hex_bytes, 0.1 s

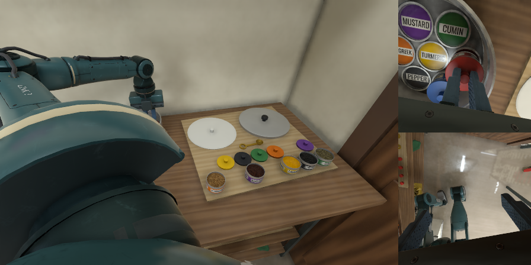R 389 232 -106, 0 100 0, 57 0 -82, 110. L -184 412 551, -1 100 -1, 98 2 19, 14. Base. Head 55 40. Camera 483, 0 65 76, 100 0 0

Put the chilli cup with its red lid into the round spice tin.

8008008008008008000007FE7FE82C800800800FFF800800800800800
